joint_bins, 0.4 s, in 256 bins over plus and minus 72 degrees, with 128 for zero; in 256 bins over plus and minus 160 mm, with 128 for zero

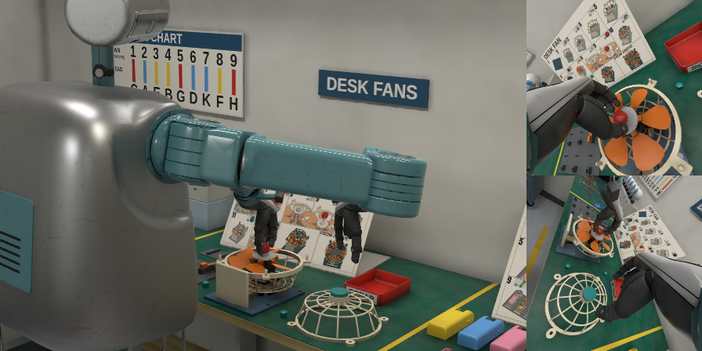R joints 83 65 -87 108 93 -48 -18, 471 -237 968, 0 0 -100, 54 84 0, 44, tips 15 6 124, 16 87 125, 6 44 74. L joints 84 8 -99 94 43 -94 113, 492 10 916, 0 -1 -100, -92 -40 0, 36, tips 15 -21 124, 24 -72 125, 7 -72 125. Torso joints 333. Base. Camera -754 -1112 1478, 72 65 -23, 67 -74 1

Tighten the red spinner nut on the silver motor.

128 128 128 128 128 128 128 119 128 128 128 128 128 128 128 128 128 123 102 139 78 149 99 179 92 128 128 128 128 128 128 128 128 128 128 128 128 128
